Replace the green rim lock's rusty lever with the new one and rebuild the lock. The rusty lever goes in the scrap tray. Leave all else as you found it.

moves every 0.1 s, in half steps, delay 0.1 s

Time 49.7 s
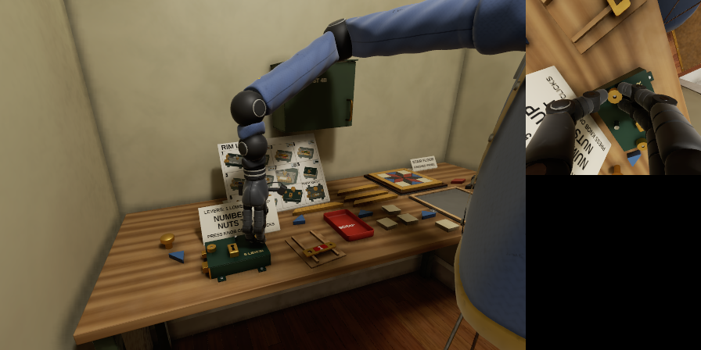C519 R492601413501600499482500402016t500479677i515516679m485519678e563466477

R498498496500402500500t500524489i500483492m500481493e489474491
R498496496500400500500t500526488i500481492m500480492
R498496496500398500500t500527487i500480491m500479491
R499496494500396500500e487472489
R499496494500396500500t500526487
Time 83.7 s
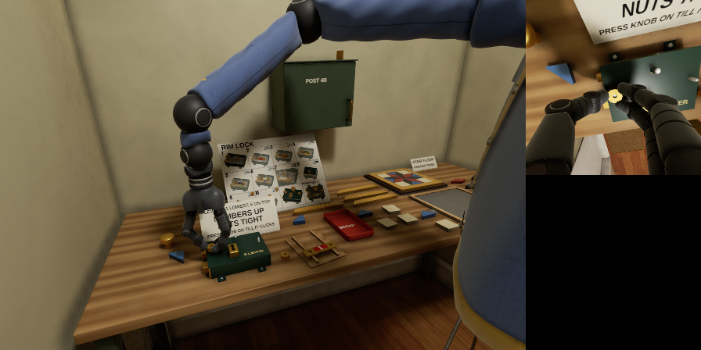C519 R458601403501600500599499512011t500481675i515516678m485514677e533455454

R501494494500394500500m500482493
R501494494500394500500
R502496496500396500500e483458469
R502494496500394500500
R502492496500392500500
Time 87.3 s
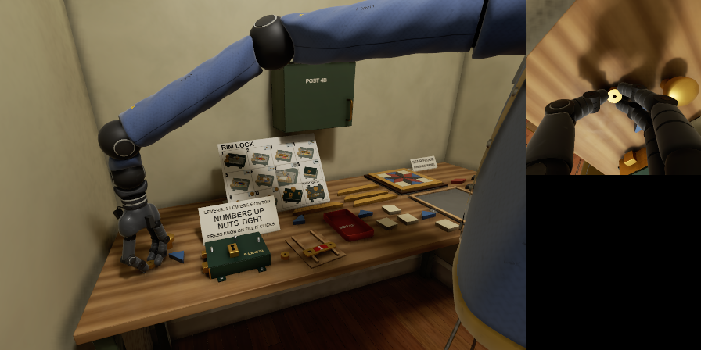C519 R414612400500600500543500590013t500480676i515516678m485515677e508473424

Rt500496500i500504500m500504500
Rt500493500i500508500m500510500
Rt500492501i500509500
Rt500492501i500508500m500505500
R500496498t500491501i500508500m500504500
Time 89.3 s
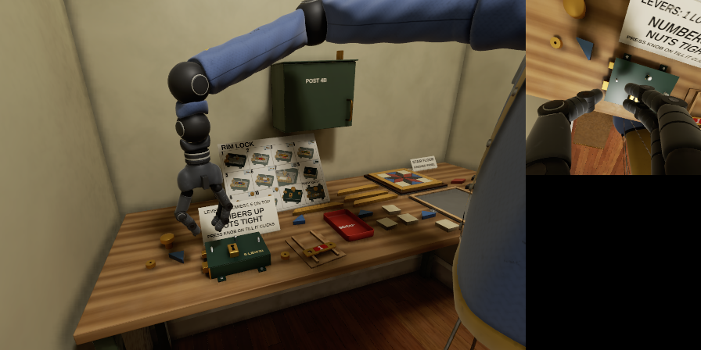C519 R461585400499600500589500545035t500470677i515528678m485528678e540457461

R552564497500520498500
R526564498500510498500
R508546495
R502532496
R502526496
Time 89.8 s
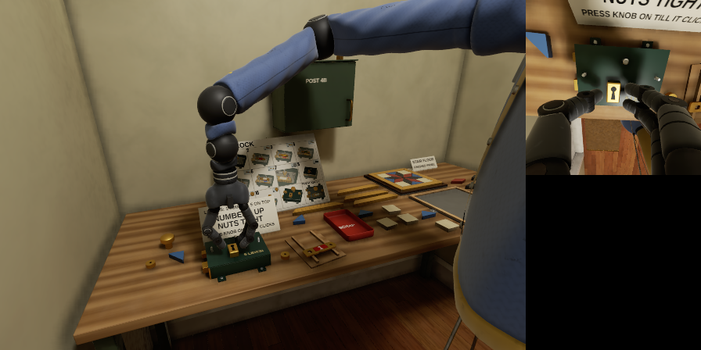C519 R474598400500600500596500528035t500471677i515528678m485528678e546466466

R502514500
hold
hold
hold
Rt500505500i500495500m500495500
hold
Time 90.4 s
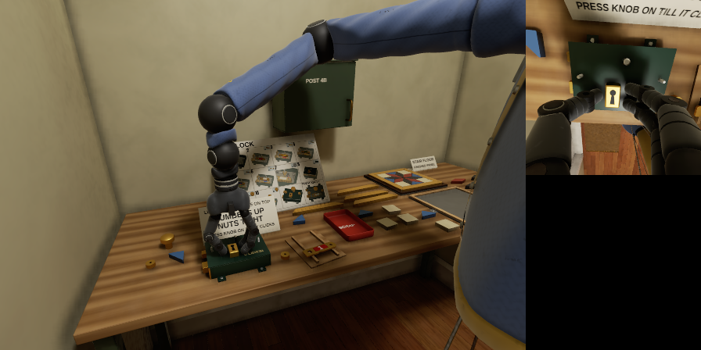C519 R474602400500600500596500528035t500471677i515528678m485528678e545469466

Rt500505500i500495500m500494500
Rt500505500i500495500m500494500
Rt500501500i500495500m500501500
Ri500495500m500501500
Rt500507498i500497499m500494498
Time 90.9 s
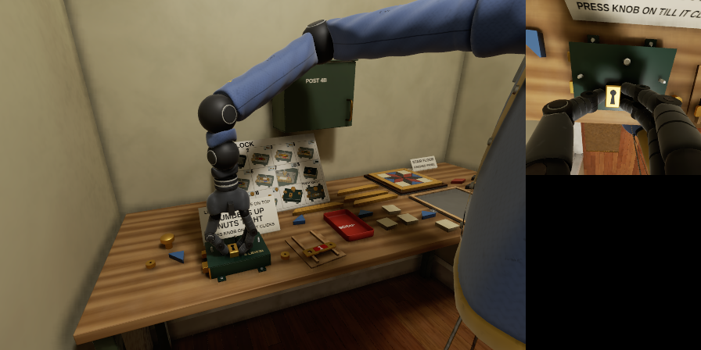C519 R474602400500600500596500528024t500475677i515521678m485522678e545469466

Rt500518493i500489495m500485495
Rt500528488i500481492m500479492
Rt500529486i500479491m500478491
R500492498
R500482498
R500470496t500528487
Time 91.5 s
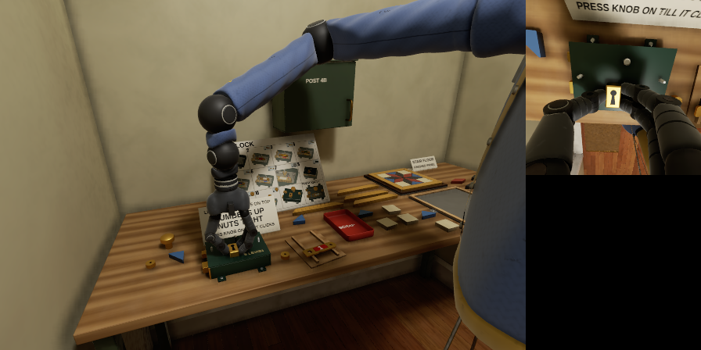C519 R474602400500600500596500528020t500478676i515520678m485520678e545469466

R500464496500500500500
R497454494
R491436493
R472430480
R444442463e454466460
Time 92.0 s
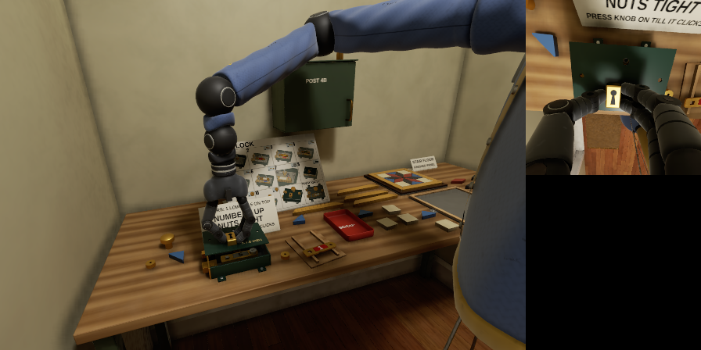C519 R473590399500600500596500528020t500478676i515520678m485520678e546463466

R421462447e433484444
R408480440e424500435
R406494440e423510431
R408496440e425502424
R410496442e424480413
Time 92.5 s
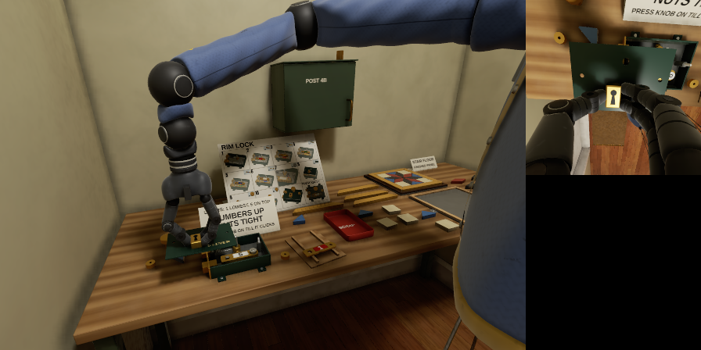C519 R451585386501600500596499528020t500478676i515520678m485520678e530460452

R408498440e425478406
R419516447e436508419
R436548456e448544436
R459576474e462558453
R481588488e478568476
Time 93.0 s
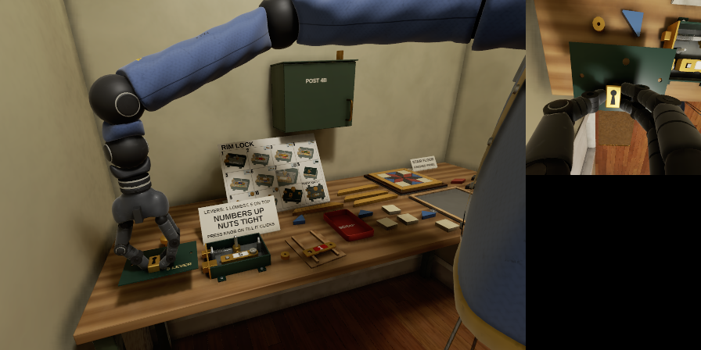C519 R430592373501600500596499528020t500478676i515520678m485520678e513461431

R498580500
R506558501
R506538501
R504526498
R502516498e498530500
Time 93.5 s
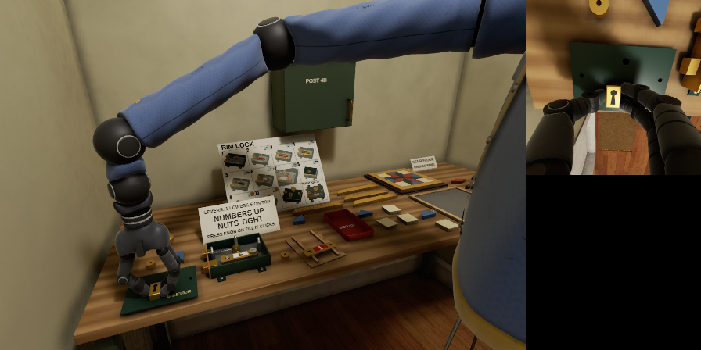C519 R429610372501600500596500528020t500478676i515520678m485520678e509474427

Re500522502
hold
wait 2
R502502500t500514495i500489496m500488496
R502502500500502500500t500499500i500499500m500499500
Rt500498500i500501500m500501500
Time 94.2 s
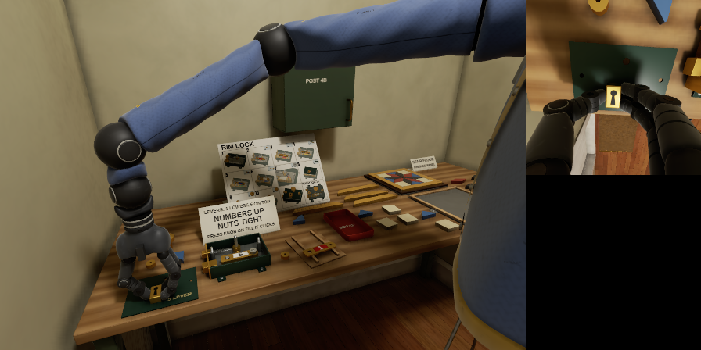C519 R429611372500600500596500528020t500478676i515520678m485520678e509477427

R500502498500500500500t500498500i500503500m500503500
Rt500497500i500504500m500504500
R502500498t500495500i500506500m500507500
R502488498t500493500i500507500m500507500
R502472498t500493500i500505500m500507500
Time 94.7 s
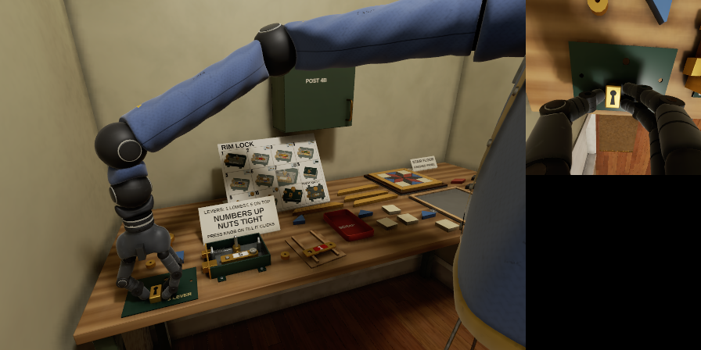C519 R429611372500600500596500528030t500473676i515526678m485526678e510477428

R500448498t500498500i500502500m500503500
R502434498m500500501
R500438496i500499500
R500454498
R502474498m500499500
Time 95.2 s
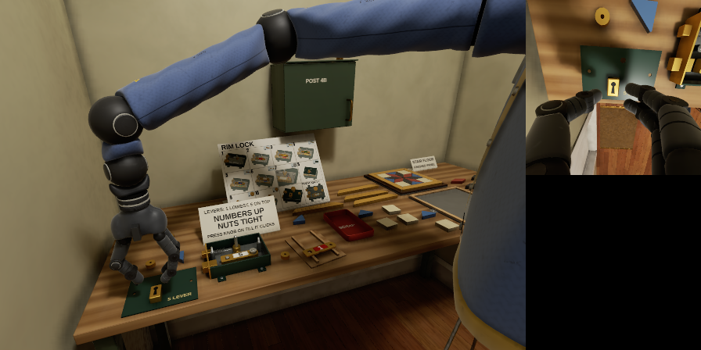C519 R429598372500600500596500528037t500469676i515529678m485529678e511469429

hold
hold
hold
Rt500497502i500503502m500503501
Rt500483506i500518505m500517504
Rt500465506i500540505m500539504
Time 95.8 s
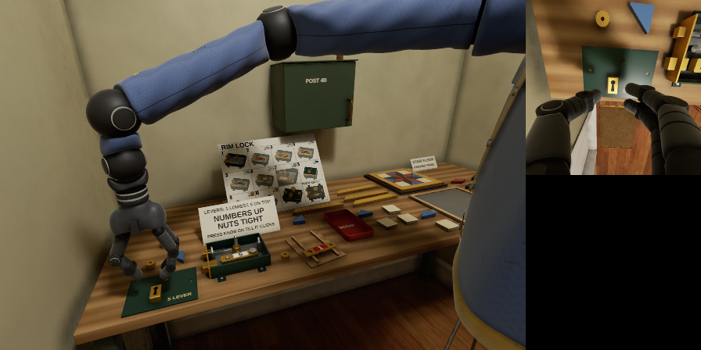C519 R429596372500600500596500528041t500467677i515531679m485531679e511467430

R500498498t500451500i500547500m500552499
Rt500457495i500542495
Rt500473494i500526494m500525494
Rt500487496m500511497
hold
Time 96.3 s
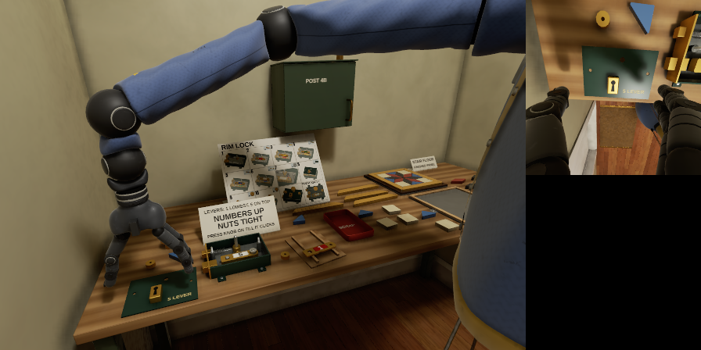C519 R429596372500600500596500528152t500410677i515588679m485587679e511467430

Rt500499500
R508498501t500509500i500491500m500491500
R523498508t500513500i500487500m500488500
R544500520i500488500m500489500
R567500532t500509499i500489499m500490499
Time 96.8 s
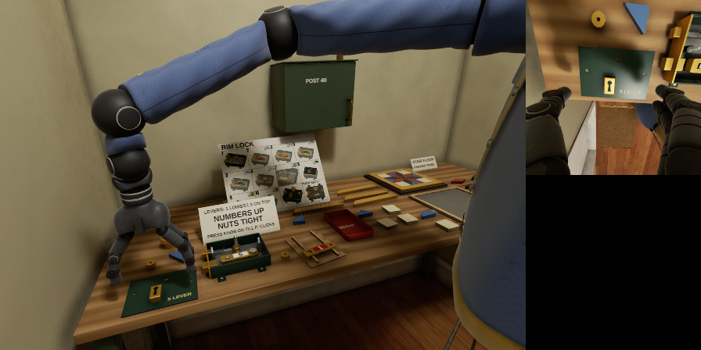C519 R432596373500600500596500528139t500418677i515579678m485580679e512467431

R586500542t500507500i500488500m500489500e552488568
R599500549t500507500i500488500m500489500
R605502551t500507500i500487500m500488500
R607504551t500507500i500488500m500489500
R605504553t500508500i500488500m500489500
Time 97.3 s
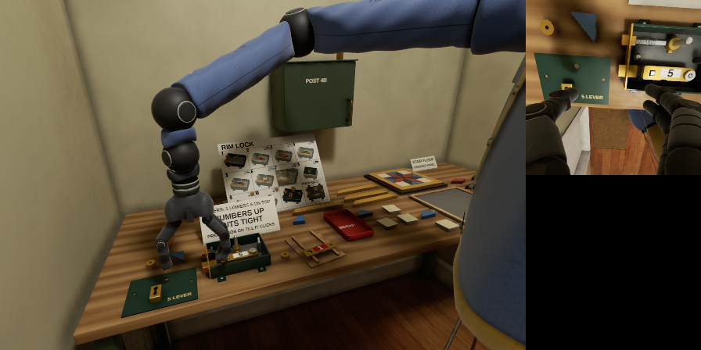C519 R456597386499600500596501528110t500430677i515561678m485563678e527464449

R605504551t500508500i500488500m500488500
R601502547t500509500i500488495m500488500e574494560
R594502544t500509500i500488490m500488495
R576500535t500510500i500486483m500488488
R555502525t500510500i500489487m500487483
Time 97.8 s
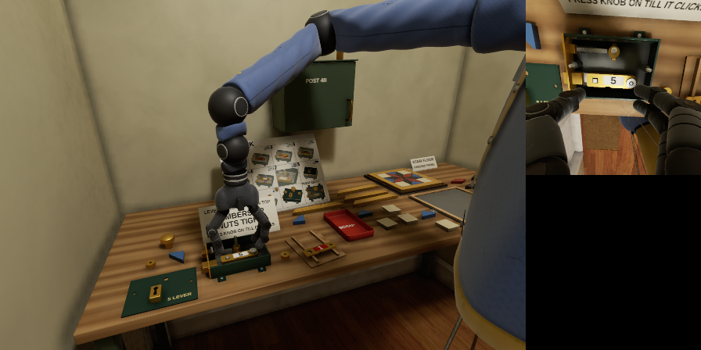C519 R482598399500600500596500528077t500443677i515540671m485544675e547463467

R529498513t500510496i500490492m500489487
R511498505t500512489i500492498m500490493
Rt500512485m500492499
Rt500512486m500495500
Rt500510492
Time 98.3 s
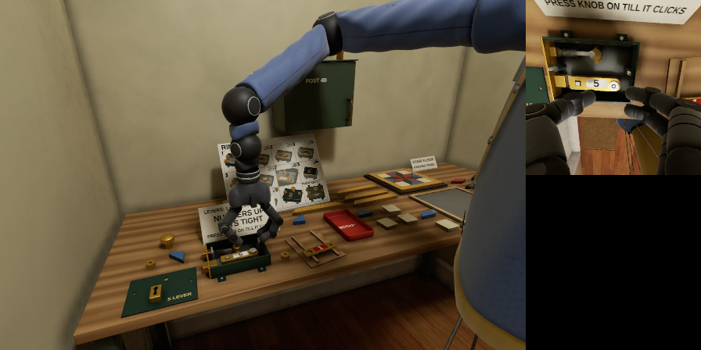C519 R488598402500600500596500528043t500462664i515526660m485527660e554463471

Rt500507497
Rt500506499
Rt500495503i500498499m500498499
Rt500502500i500499500m500499500
Ri500500501
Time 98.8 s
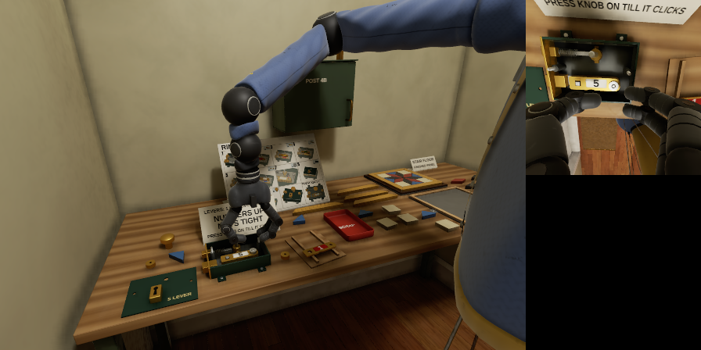C519 R488598402500600500596500528034t500468660i515525660m485525660e554463471

Ri500501500
hold
Rt500501500
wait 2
R502508498
R502526496
R500538496
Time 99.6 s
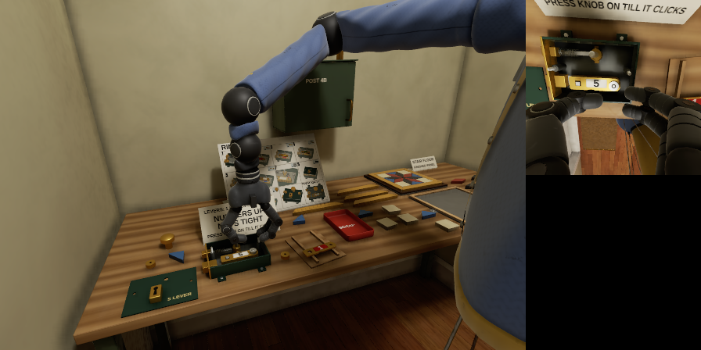C519 R488599402500600500596500528030t500473659i515526660m485525660e554463471

R500538496
R500530498
R502524498
R502516498
hold
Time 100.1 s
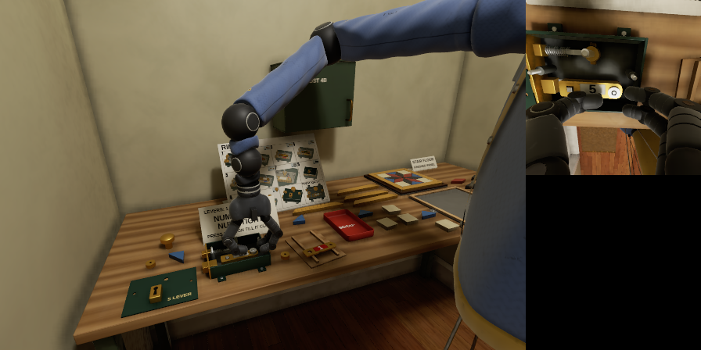C519 R488608402501600500596500528030t500473659i515526660m485525660e552470471

Ri500500501
Rm500501501
Rt500501500m500500501
Rt500505500i500496501m500496501
hold
Rt500504500i500495500m500495500
Rt500503500i500495500m500495500
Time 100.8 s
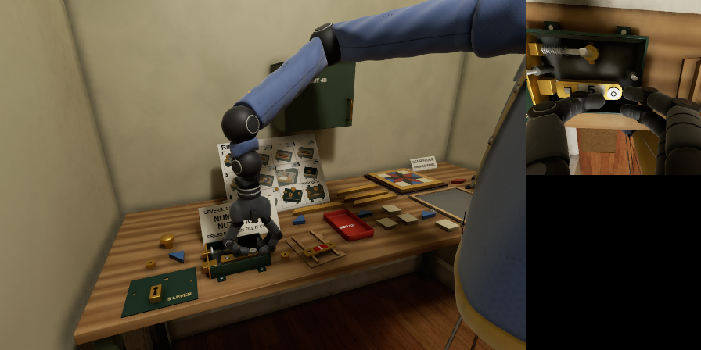C519 R488609402501600500596499528023t500476659i515522660m485522660e552471471

Rt500503500i500495500m500495500
Rt500503500i500495500m500495500
Rt500504500i500495500m500495500
Rt500504500i500495500m500495500
Rt500504500i500501500m500495500
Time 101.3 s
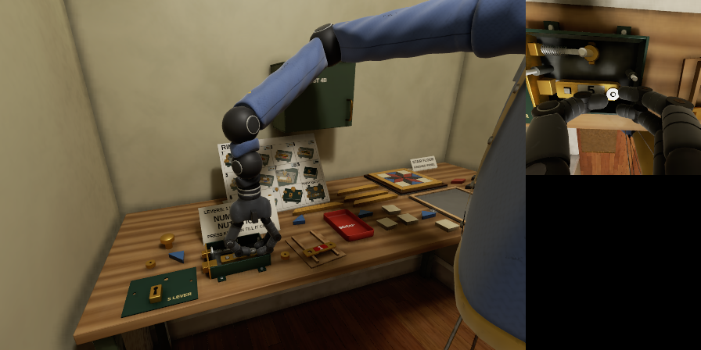C519 R488609402501600500596500528012t500481659i515516660m485515660e552471471

Rt500499499m500495500
Ri500500499m500495500
Rt500502499i500497499m500500499
Rt500505498i500496499m500500499
hold
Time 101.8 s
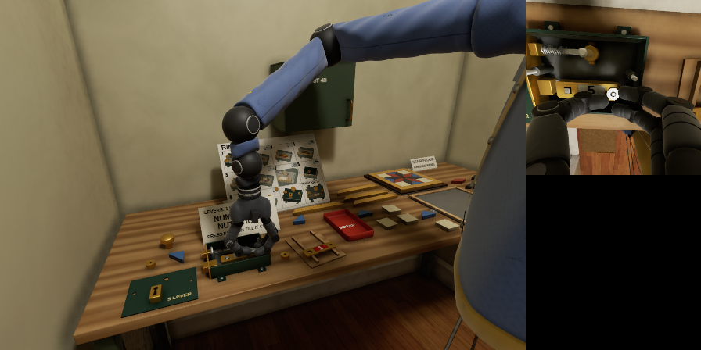C519 R488609402500600500596500528008t500482659i515516660m485508660e552471471

hold
Ri500495498
hold
hold
R500490498e500488500
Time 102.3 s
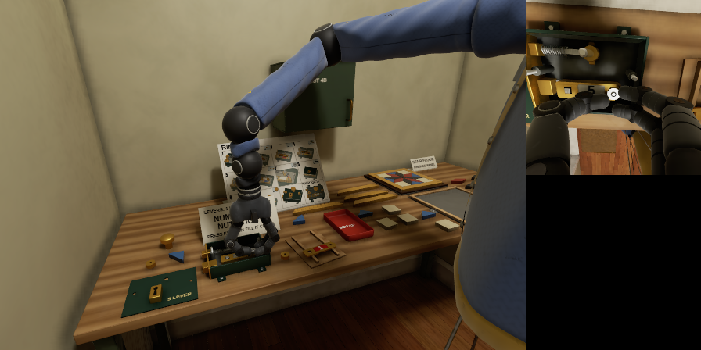C519 R488609402500600500596500528007t500483659i515516661m485509659e552471471

R500482498e500486498
R500470496
R499460494500498500500
R489430493500490500500
R479422486500478498500
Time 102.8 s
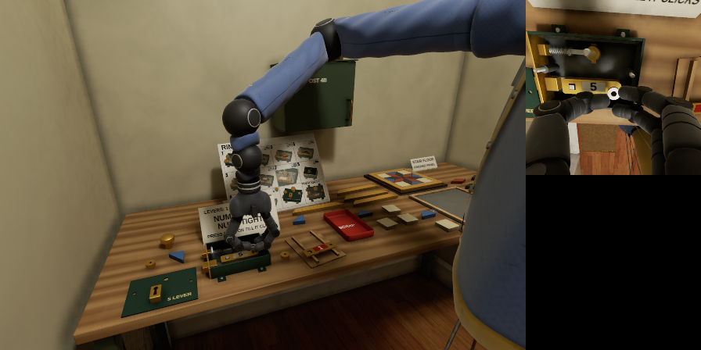C519 R488603402500600500596500528007t500483659i515516661m485509659e553466471

R455434472500454498500
R436464462500432498500e444462457
R426486455500420500500e431470444
R426496457500418500500
R428498456500418500500
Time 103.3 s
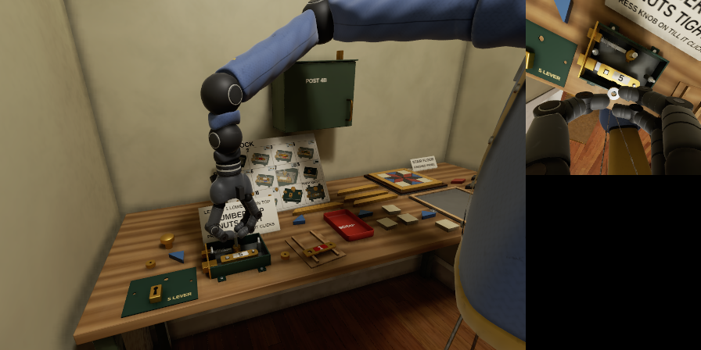C519 R475591395501600500574500568007t500483659i515516661m485509659e542454462

R426496457500418502500
R428498454500418502500
R428502456500420500500
R428520456500422500500e437492427
R434544462500428500500e440514431
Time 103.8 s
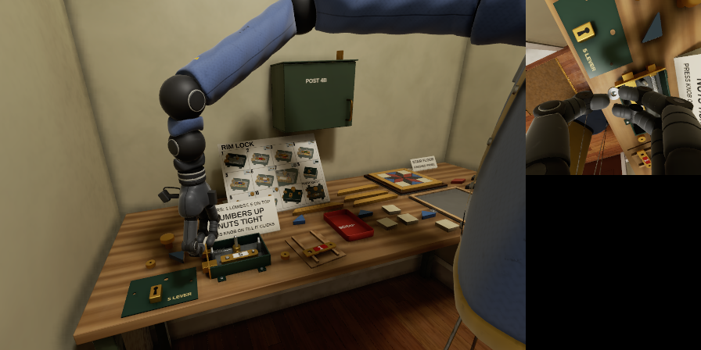C519 R456591384501600500508500600007t500483659i515516661m485509659e526450445

R459574474500454502500e453544452
R485592489500480502500e472566478
R500580498
R502556500
R504536500500500502500
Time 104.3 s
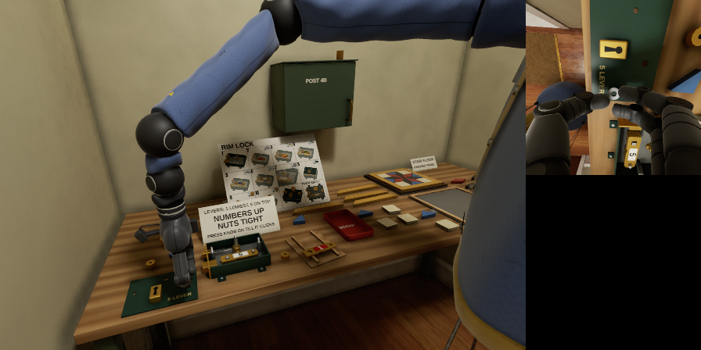C519 R446610378501600500472501596007t500483659i515516661m485509659e515459434

R502524498
R502512496
hold
hold
hold
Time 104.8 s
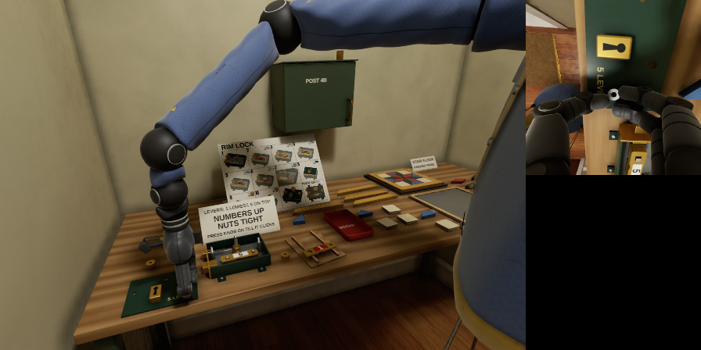C519 R447615378501600500472500596007t500483659i515516661m485509659e514464434

Rt500501500i500497499
Rt500500501i500499500
Rt500498500i500502500m500502500
Rt500497499i500503500m500503500
Rt500496499i500505500m500505500
R500496498t500493500i500507500m500511501
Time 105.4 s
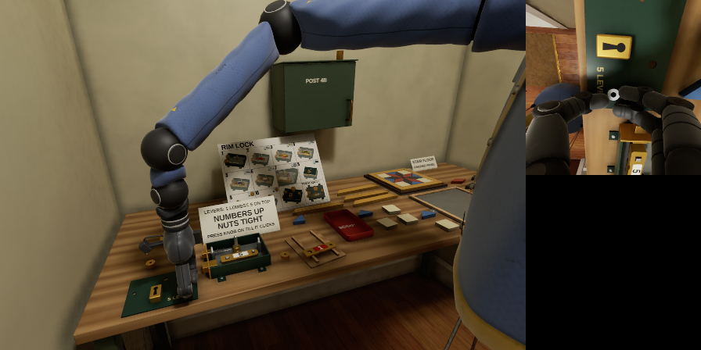C519 R447616378501600500472500596010t500481659i515518661m485510659e514464434

R500486498t500496501i500504500m500511501
R500474498t500498500
R500458498
R500446498
R500436500
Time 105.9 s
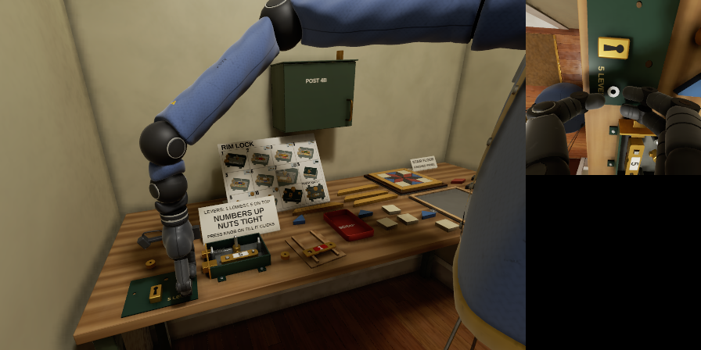C519 R447611378500600500472500596024t500476659i515523661m485522660e515460434

R502434498i500500499
R500444498
R500460496
R500480498
hold
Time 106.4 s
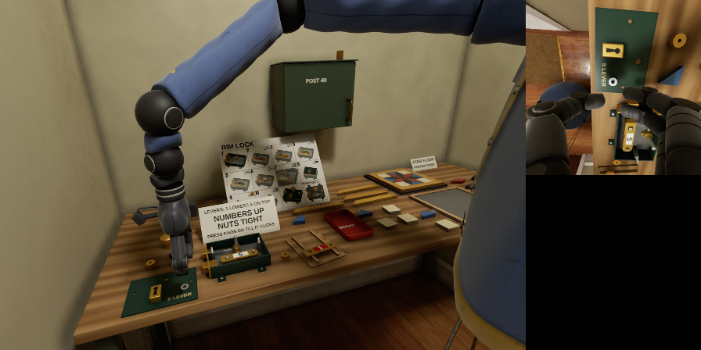C519 R447597378500600500472500596024t500476658i515523660m485522660e518450436

hold
hold
Rt500497503i500502503m500503503
Rt500484513i500517513m500517513
Rt500462520i500541520m500541520
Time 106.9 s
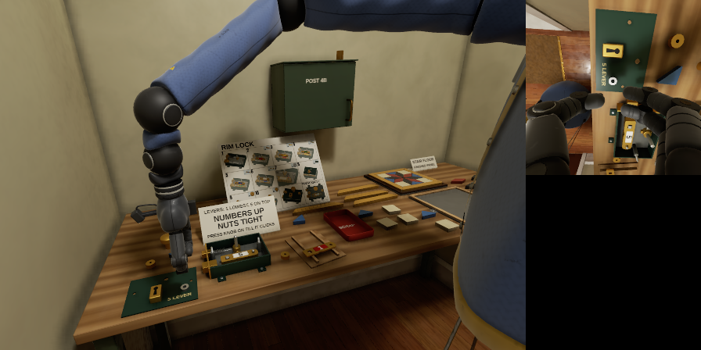C519 R447596378501600500472500596028t500474661i515525662m485524662e518450436

Rt500446516i500555515m500555515
Rt500452505i500548504m500548504
Rt500469497i500527498
Ri500512497m500512497
hold
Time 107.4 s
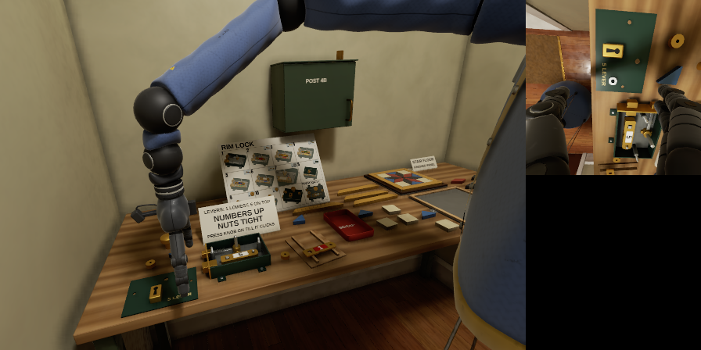C519 R447596378501600500472500596152t500410678i515587679m485587679e518450436

hold
R513498507t500508500i500492500m500492500
R528500518t500512500i500488500m500488500
R549500534498500500500t500511500i500488500m500489500
R566502546496500498500t500509499i500489499m500490499
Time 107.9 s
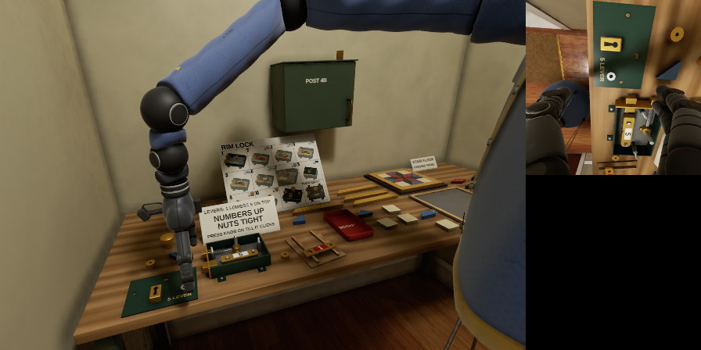C519 R450596381500600500472500596139t500418677i515580678m485580679e520449438

R582502559494500499500t500507500i500489500m500490500
R588502564494500499500t500506500i500488500m500489500
R586502562t500506500i500488500m500489500
R575502551498500496500t500507500i500488500m500489500e561492553
R556500537498500496500t500508500i500488500m500489500e548494540
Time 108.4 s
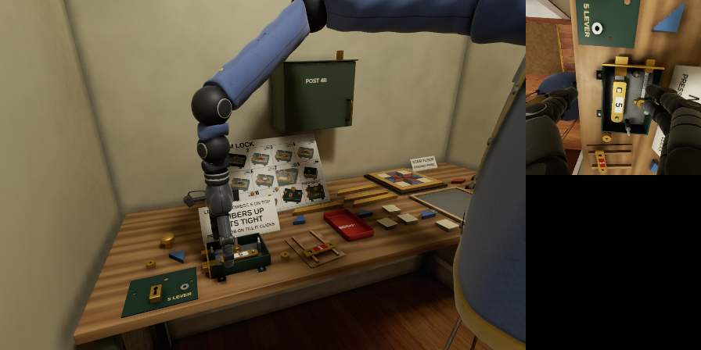C519 R471597397501600496472504596111t500429677i515562678m485563678e537448456

R538500525t500508500i500488500m500488500e533498527
R517500511t500509500i500488500m500488500e518506516
R506500501t500509500i500488500m500488500e507506507
R500498498t500509500i500488500m500488500e500502500
Rt500509500i500488500m500488500
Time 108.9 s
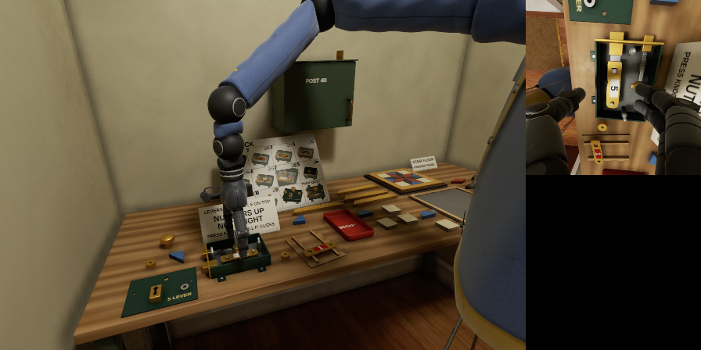C519 R478598402502600495472506596080t500442677i515544678m485546678e544447462

Rt500509500i500488500m500488500
Rt500511500i500488500m500488500
Rt500512500i500488500m500488500
Rt500512500i500488500m500488500
Rt500513500i500495500m500489500
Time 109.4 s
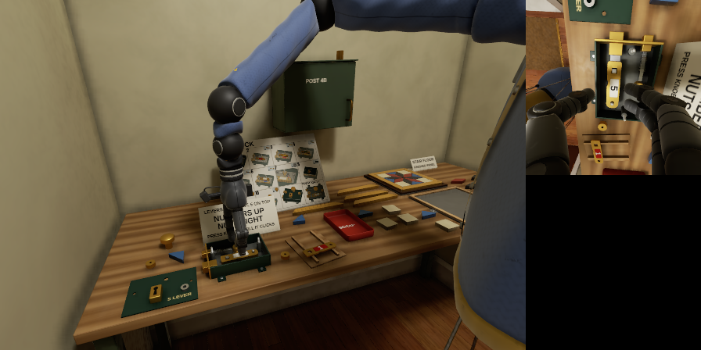C519 R478597402502600495472506596046t500458677i515526678m485528678e544447462

Rt500513500i500495500m500494500
Rt500513500m500496500
Rt500506500i500499500
Rt500503499i500496499m500496499
Rt500505500i500499500m500499500
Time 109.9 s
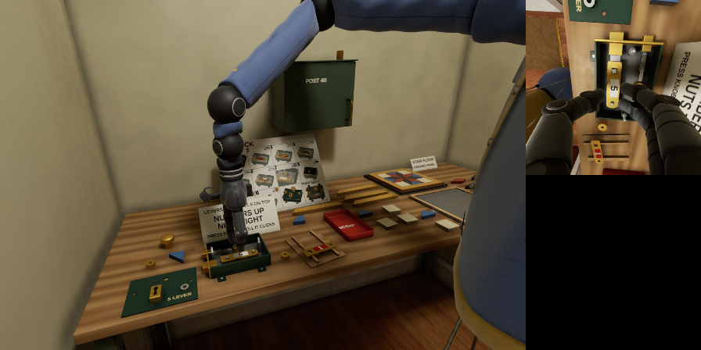C519 R478597402502600495472506596022t500475677i515520678m485519678e544447462

R500502498t500504499i500498499m500498499
R500514498t500501500i500501500m500501500
R502526498498500500500t500502500
R502528498
R502526498
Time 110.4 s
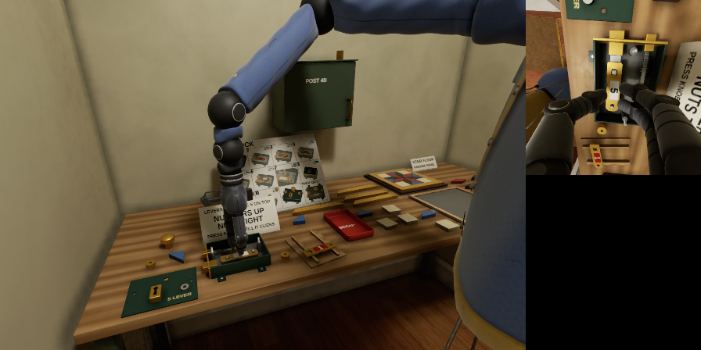C519 R478601402502600494472507596017t500479677i515518678m485518678e544449462

R500524498
R500520498
hold
hold
hold
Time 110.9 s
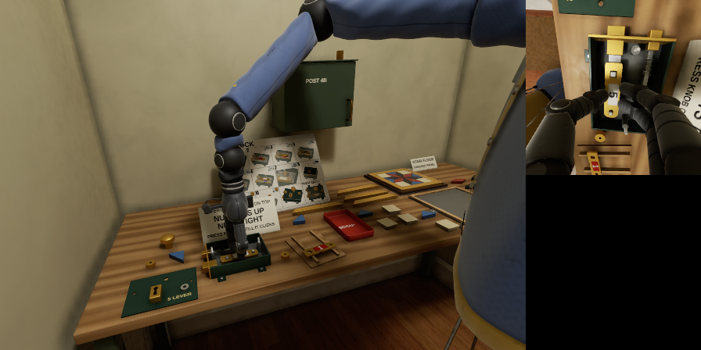C519 R478606402502600494472507596016t500480676i515519678m485519678e543453462

R500498496
R500496496
hold
Rt500499500
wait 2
Rt500505500i500496500m500495500
Rt500505500
Rt500505500i500501500m500501500
R502498498t500505500i500502500m500502500
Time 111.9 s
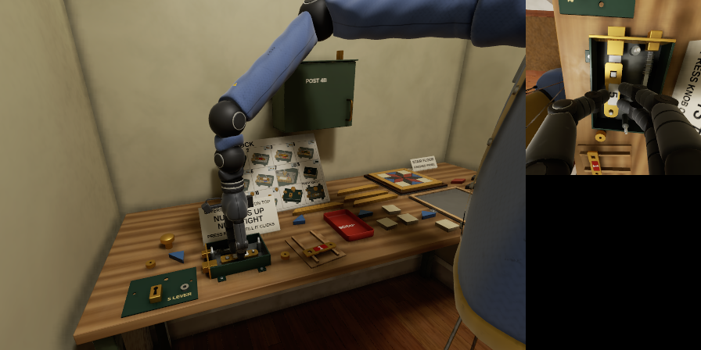C519 R478606402502600494472507596011t500483676i515517678m485517678e543453462

Rt500505500
Rt500505500
Rt500501500i500499500m500499500
Rt500514493i500488496m500487495
Rt500528483i500476490m500475489
Rt500538474i500470485m500469484
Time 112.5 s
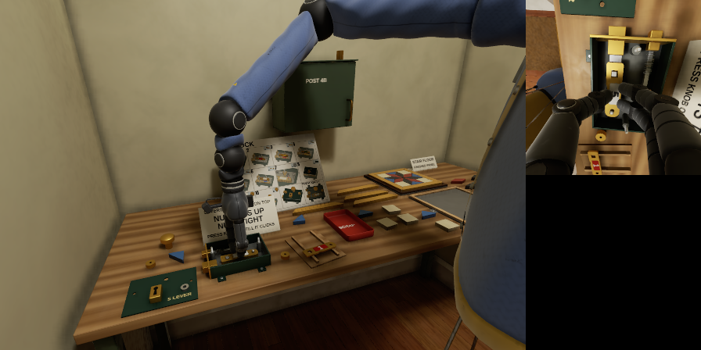C519 R478605402502600493472507596006t500488677i515516677m485516677e543453462

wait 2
R500488498
R500476498
R500466498
R498458498
R494440497e508456495
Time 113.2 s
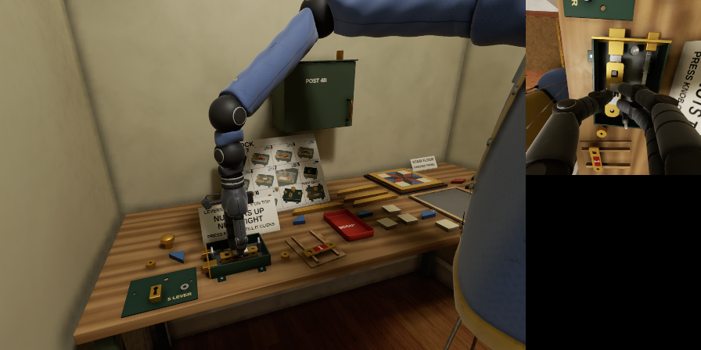C519 R478602402502600494472507596006t500488676i515516677m485516677e544450463

R483428491
R446432483
R411454474
R389478468
R382492467
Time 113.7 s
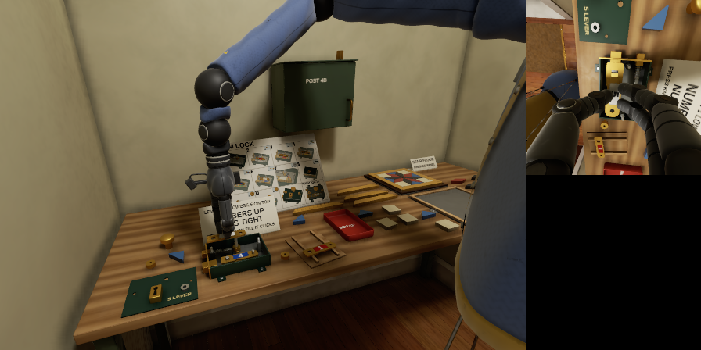C519 R468587399502600494472507596006t500488676i515516677m485516677e540441457

R384498466
R387502468
R391520468
R403544473
R434572480
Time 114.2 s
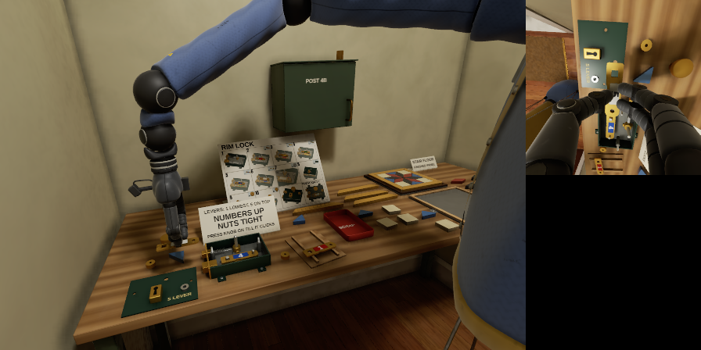C519 R438588391503600493472507596006t500488676i515516677m485516677e521447439

R467588489
R492578497
R500558500
R504540502
R504526498
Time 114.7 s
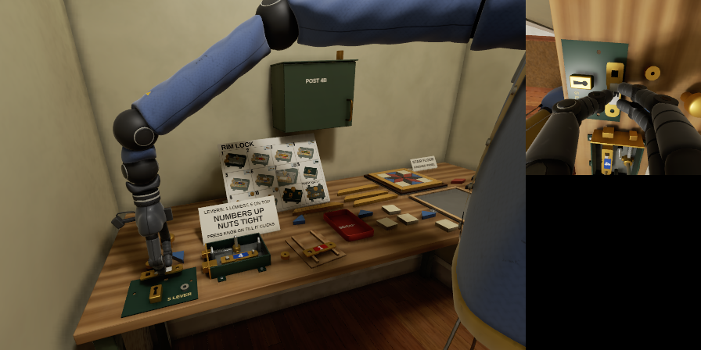C519 R428607389503600493472507596006t500488676i515516677m485516677e512462430

R502512498
R500502498
hold
hold
Rt500534478i500473487m500472487
Rt500519488i500484493m500483493
